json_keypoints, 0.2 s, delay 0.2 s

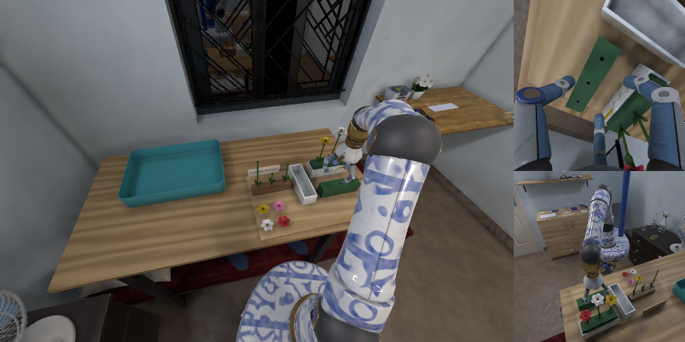R 568 -127 117, 0 0 -100, 96 29 0, 80, tips 0 -48 147, 42 24 147, -42 24 147. Base. Camera 18 158 717, 66 6 -75, 9 -100 0
{"arm": {"points": [568.1, -127.6, 236.8, 520.4, -141.5, 116.7, 616.4, -112.5, 117.0], "thumb": [0.0, -48.4, 147.0], "index": [41.6, 24.0, 146.9], "middle": [-41.6, 24.0, 146.6]}, "base": [0.0, 0.0, 0.000]}

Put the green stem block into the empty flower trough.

{"arm": {"points": [565.2, -139.5, 221.5, 517.3, -153.9, 101.3, 613.5, -123.9, 101.6], "thumb": [0.0, -48.9, 147.0], "index": [41.5, 23.8, 146.3], "middle": [-41.6, 23.8, 146.2]}, "base": [0.0, 0.1, 0.000]}
